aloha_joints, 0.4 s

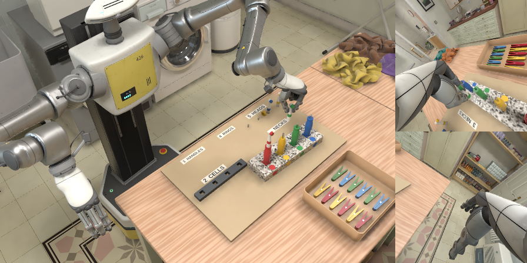R joints 47 96 -19 101 -95 82 -148, 553 -454 249, 0 0 -100, 98 -17 0, 104, tips 9 -10 133, 25 112 135, 7 113 135, -11 113 131. L joints 115 61 -106 109 80 -86 117, 685 253 208, 1 2 -100, -66 -75 -2, 0, tips 16 -38 134, 18 -58 136, 7 -48 68, -11 -46 60. Torso joints 620. Base. Camera 1128 -572 1076, -51 45 -73, 70 71 -6
[2.009, 1.063, -1.856, 1.908, 1.395, -1.502, 2.043, 0.00, 0.016, -0.038, 0.134, 0.018, -0.058, 0.136, 0.007, -0.048, 0.068, -0.011, -0.046, 0.060, 0.818, 1.669, -0.335, 1.754, -1.662, 1.423, -2.591, 1.00, 0.009, -0.010, 0.133, 0.025, 0.112, 0.135, 0.007, 0.113, 0.135, -0.011, 0.113, 0.131, 0.620, 0.000, 0.000, 0.000]

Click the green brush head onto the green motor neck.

[1.982, 1.040, -1.849, 1.811, 1.358, -1.438, 1.931, 0.00, 0.019, -0.065, 0.123, 0.023, -0.030, 0.122, 0.007, -0.048, 0.068, -0.011, -0.047, 0.060, 0.818, 1.670, -0.334, 1.754, -1.660, 1.423, -2.591, 1.00, 0.009, -0.010, 0.133, 0.025, 0.112, 0.135, 0.007, 0.113, 0.135, -0.011, 0.113, 0.131, 0.620, 0.000, 0.000, 0.000]
